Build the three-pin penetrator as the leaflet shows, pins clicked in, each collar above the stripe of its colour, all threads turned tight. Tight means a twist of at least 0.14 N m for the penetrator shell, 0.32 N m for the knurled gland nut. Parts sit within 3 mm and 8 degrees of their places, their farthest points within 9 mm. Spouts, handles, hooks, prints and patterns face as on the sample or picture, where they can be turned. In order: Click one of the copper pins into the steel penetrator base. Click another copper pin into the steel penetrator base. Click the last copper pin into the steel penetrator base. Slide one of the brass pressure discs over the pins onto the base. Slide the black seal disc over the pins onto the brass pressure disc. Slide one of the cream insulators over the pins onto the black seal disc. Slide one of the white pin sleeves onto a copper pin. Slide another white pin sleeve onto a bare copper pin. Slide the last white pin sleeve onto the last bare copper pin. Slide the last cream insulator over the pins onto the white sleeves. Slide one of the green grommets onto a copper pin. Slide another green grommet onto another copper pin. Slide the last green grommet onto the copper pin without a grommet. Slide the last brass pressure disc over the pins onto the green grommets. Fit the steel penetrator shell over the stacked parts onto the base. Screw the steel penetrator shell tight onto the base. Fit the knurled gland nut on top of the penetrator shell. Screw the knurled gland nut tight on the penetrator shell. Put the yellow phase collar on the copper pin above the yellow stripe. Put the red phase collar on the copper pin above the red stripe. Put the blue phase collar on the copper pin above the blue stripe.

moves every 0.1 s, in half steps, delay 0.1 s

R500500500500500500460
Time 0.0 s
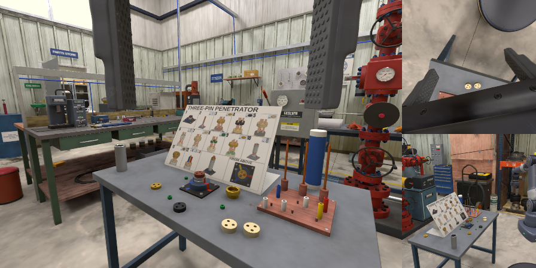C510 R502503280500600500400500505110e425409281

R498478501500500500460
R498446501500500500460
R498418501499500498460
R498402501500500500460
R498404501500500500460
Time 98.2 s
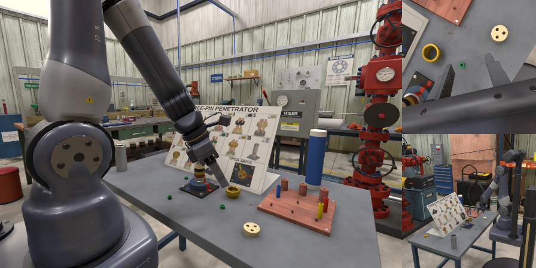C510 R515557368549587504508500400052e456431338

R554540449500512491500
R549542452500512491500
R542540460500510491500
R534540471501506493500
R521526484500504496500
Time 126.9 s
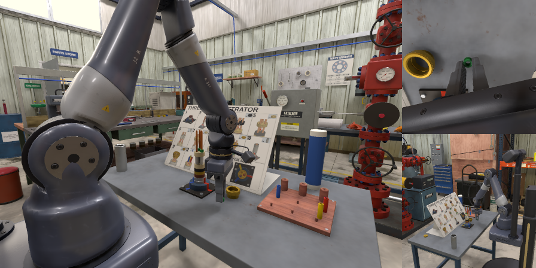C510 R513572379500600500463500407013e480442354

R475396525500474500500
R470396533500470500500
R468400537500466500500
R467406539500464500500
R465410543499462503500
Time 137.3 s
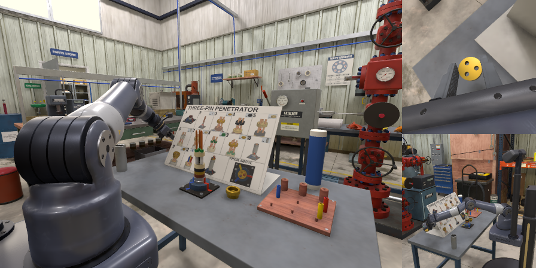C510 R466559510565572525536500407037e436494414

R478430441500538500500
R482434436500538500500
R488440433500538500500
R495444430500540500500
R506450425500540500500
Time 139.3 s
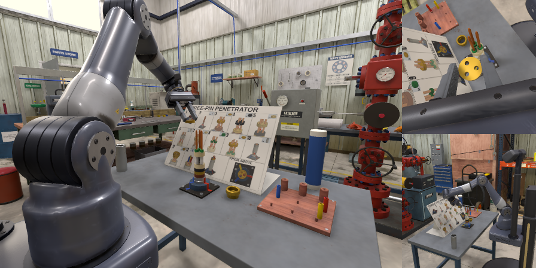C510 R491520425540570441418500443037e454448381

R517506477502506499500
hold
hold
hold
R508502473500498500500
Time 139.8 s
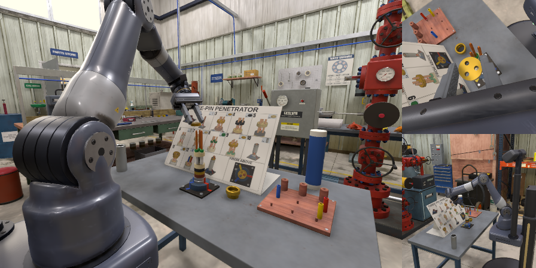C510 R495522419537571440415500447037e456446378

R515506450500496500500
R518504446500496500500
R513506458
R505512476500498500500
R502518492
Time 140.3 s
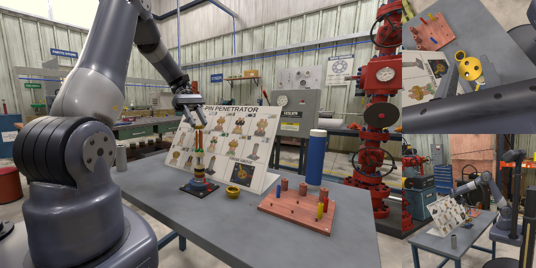C510 R498523410539571441416500445037e456442371

R502530499500492500500
R502546499500486500500
R501556497500488500500
R501558497
R500546500
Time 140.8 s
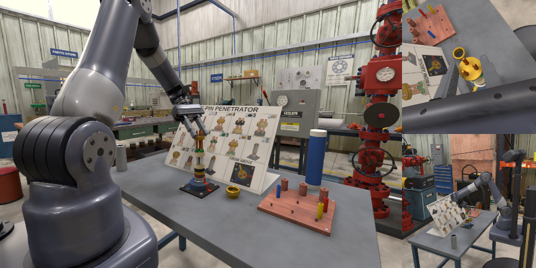C510 R499532408543570443420500440037e456444374

R500530500
hold
R501502497
hold
hold
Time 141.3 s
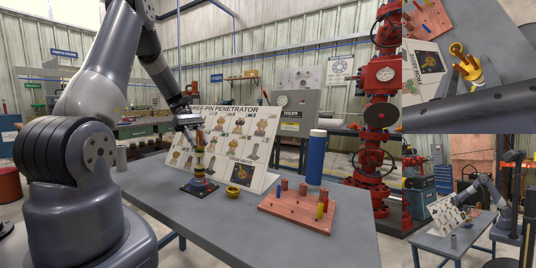C510 R499541408543571444421500439037e457446377

R501500497500500500510
hold
hold
hold
R499494498
R499486498
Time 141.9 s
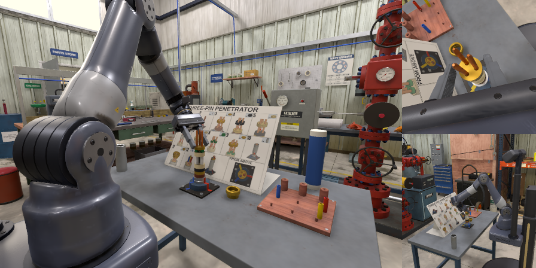C510 R499541408543571444421500439047e457446377

R500466496500502500500
R501434490500506500500
R497412490501508502500
R487406493504506503500
R470416503506504503513
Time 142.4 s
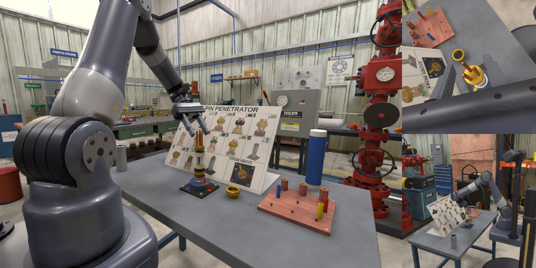C510 R499528407541571443419499442047e456442371

R447432516511502508500
R428456531515498510500
R415478541517494513500
R407496548518492515500
R407510548520492514500
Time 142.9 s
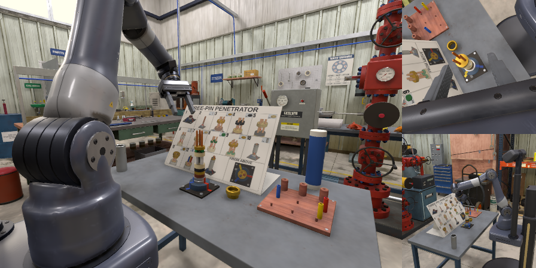C510 R483513414535580451419500441060e450437363

R407520548520492514500
R407526550519492517500
R409530551519490517500
R410534548518490515500
R410536548518490515500
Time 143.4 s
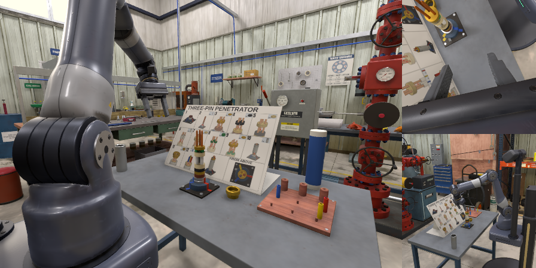C510 R457518427527591469424500434060e443438365

R411540550517490518500
R415542548517490518500
R415546548516490516500
R414546546516490516500
R416548547516490516500
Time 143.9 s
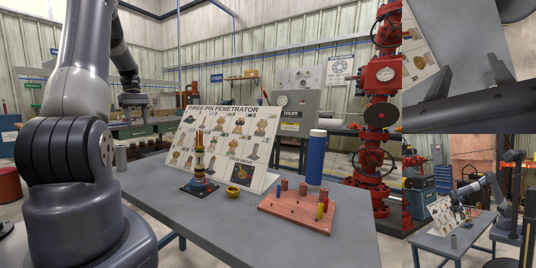C510 R433529441515598485431500428060e437441371

R420550545513492515500
R423554543513492515500
R434552537512492514500
R454544524509494511500
R475532512
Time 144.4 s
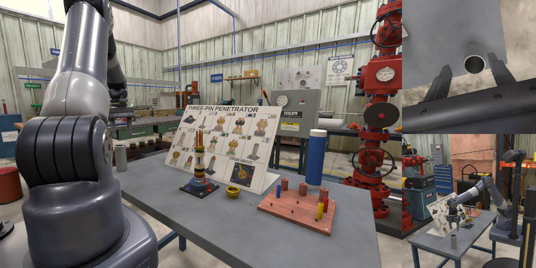C510 R412542453503600497437500422060e430448380

R491514505504498503500
hold
hold
hold
hold
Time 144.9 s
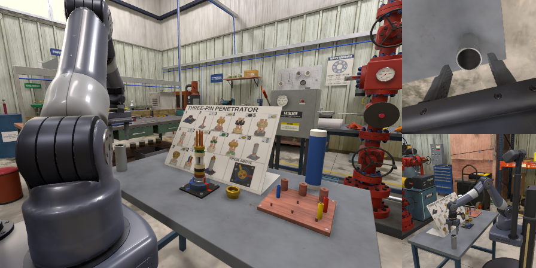C510 R408547455500600500439500421060e429449381

hold
R502500499
hold
R502500499
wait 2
R499522498
R499542498
R499544498
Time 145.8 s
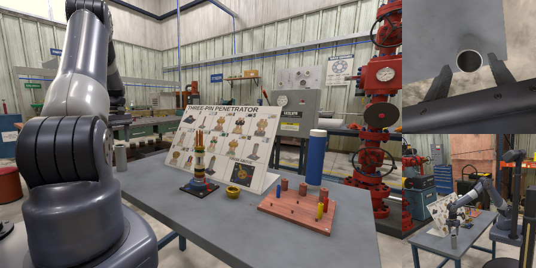C510 R408550455500600500438500421060e429450382

R501536497
R502524499
R502516499
hold
hold
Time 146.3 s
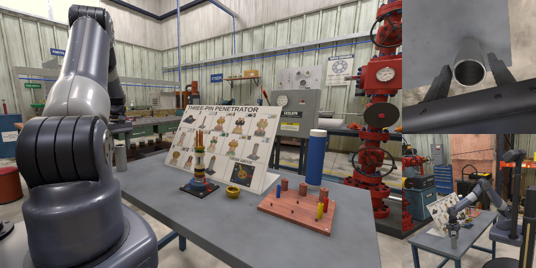C510 R408558455500600500438500421060e428453386

R499498498500500500481
hold
hold
hold
hold
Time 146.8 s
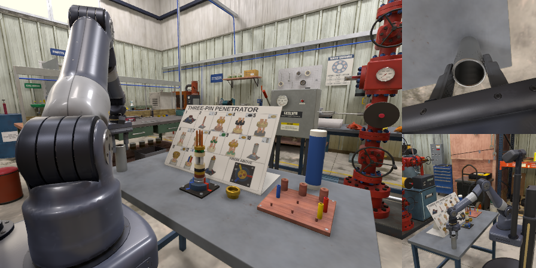C510 R408558455500600500438500421047e427453386

hold
R502498499500500500494
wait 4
R501488497
R503476496
R514448492
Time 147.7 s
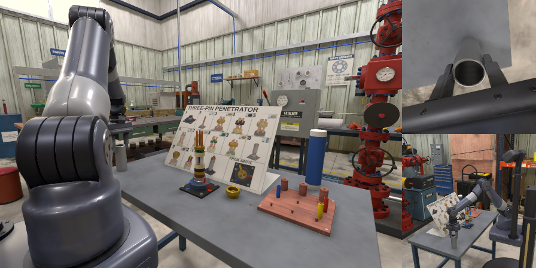C510 R408558455500600500438500421047e428453386

R528424484
R545408474
R557410468499500498500
R566420463
R573426459
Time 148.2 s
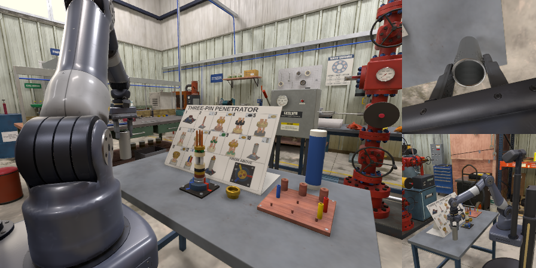C510 R417539450500600499438500421047e434444375

R578432456
R581438457499500498500
R583440456
R585442455
R584448453499502498500
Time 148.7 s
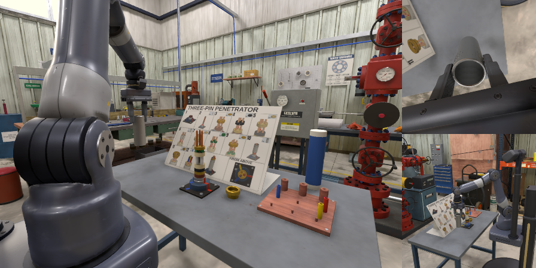C510 R438522439501600499438500421047e442436359

R586450454
R588452453
R590452452
R591456453
R593460452
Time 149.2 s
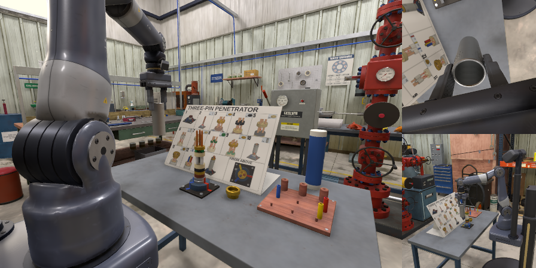C510 R461510426501600498438499422047e447432346

R593464452
R594466454
R595472456
R589482459
R572496469501498502500
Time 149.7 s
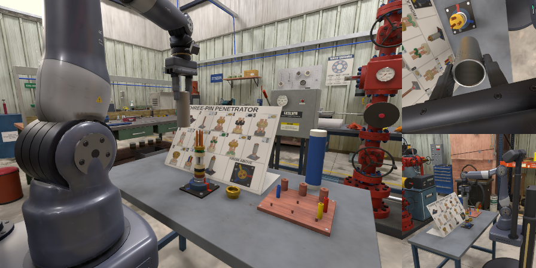C510 R486501414501600498438499422047e450431339

R549504481504498503500
R527504491
hold
hold
hold
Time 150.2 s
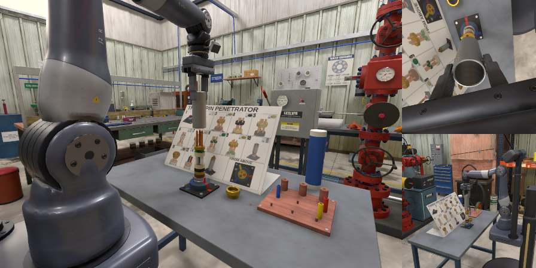C510 R498502409500600500439500421047e452431339

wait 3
R499496498
hold
hold
R500532500
R501566502
R502570499
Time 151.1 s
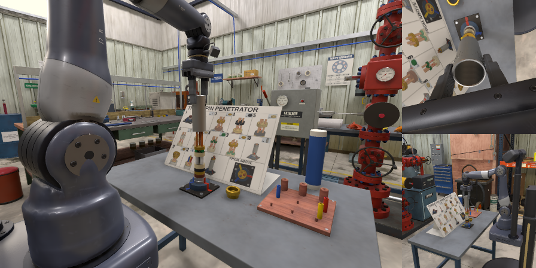C510 R498507410500600500438500421047e452431339

R501552497500498500500
R499534498500484500500
R500520500500470500500
R501508497500464500500
R501508497500466500500
